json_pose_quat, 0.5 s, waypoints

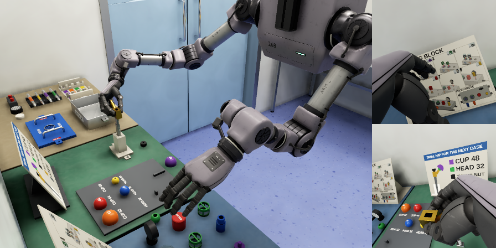R 560 -384 219, -1 80 -60, 100 0 0, 15, tips 15 32 124, 22 63 125, 5 63 125, -12 43 56, -28 40 51. L 646 209 285, 31 -24 -92, -95 -17 -28, 96, tips 15 12 123, 26 -105 124, 5 -106 125, -16 -106 122, -40 -102 103. Base. Camera 964 691 819, -48 -71 -51, -82 57 -1
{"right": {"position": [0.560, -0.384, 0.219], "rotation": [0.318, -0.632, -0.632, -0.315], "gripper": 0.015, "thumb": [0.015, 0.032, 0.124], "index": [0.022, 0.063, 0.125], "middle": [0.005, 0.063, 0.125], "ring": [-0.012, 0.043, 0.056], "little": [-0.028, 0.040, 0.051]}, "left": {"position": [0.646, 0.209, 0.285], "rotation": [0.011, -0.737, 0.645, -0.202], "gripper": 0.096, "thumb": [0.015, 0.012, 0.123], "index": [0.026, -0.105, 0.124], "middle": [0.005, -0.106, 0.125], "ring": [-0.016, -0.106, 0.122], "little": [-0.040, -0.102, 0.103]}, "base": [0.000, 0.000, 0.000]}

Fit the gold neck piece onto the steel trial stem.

{"right": {"position": [0.549, -0.428, 0.222], "rotation": [0.317, -0.634, -0.629, -0.321], "gripper": 0.000, "thumb": [0.021, 0.071, 0.104], "index": [0.020, 0.041, 0.116], "middle": [0.005, 0.042, 0.114], "ring": [-0.012, 0.042, 0.056], "little": [-0.027, 0.039, 0.051]}}
